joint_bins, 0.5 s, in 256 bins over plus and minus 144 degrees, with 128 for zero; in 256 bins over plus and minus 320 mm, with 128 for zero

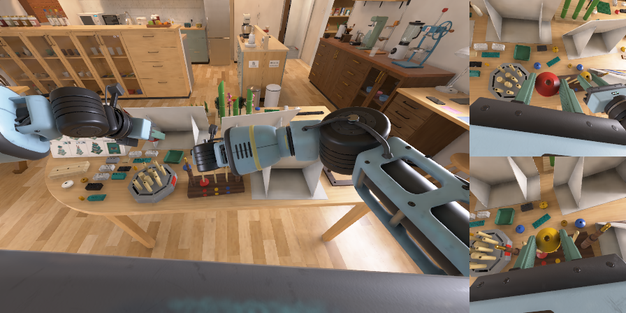R joints 102 -5 -112 81 44 -64 -84, 548 118 233, 72 14 -68, 19 -98 0, 42. L joints 124 66 -110 126 62 -62 -118, 492 279 368, 66 -9 -74, -13 -99 0, 43. Torso joints 505. Base. Head 3 45. Camera 111 4 672, 70 4 -71, 5 -100 0

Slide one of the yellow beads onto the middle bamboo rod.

120 126 124 121 122 132 130 75 128 128 128 128 128 128 128 75 128 128 128 128 128 128
